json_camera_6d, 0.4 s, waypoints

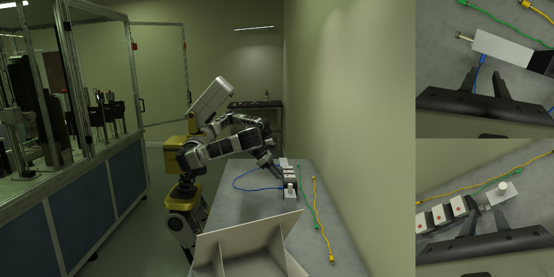R 348 178 1317, 64 77 -5, -40 27 -88, 36. L 405 101 1675, 32 91 26, -8 30 -95, 36. Base. Camera 704, -7 -96 -27
{"right": {"position": [0.348, 0.178, 1.317], "rotation": [0.659, -0.578, -0.481, -0.399, 0.273, -0.875], "gripper": 0.036}, "left": {"position": [0.405, 0.101, 1.675], "rotation": [0.944, -0.283, -0.169, -0.079, 0.304, -0.949], "gripper": 0.036}, "base": [0.000, 0.000, 0.000]}

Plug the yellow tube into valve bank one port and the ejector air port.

{"right": {"position": [0.381, 0.197, 1.162], "rotation": [0.423, -0.487, -0.765, -0.788, 0.219, -0.575], "gripper": 0.036}, "left": {"position": [0.501, 0.088, 1.612], "rotation": [0.812, -0.562, 0.157, 0.375, 0.296, -0.879], "gripper": 0.036}, "base": [0.000, 0.000, 0.000]}
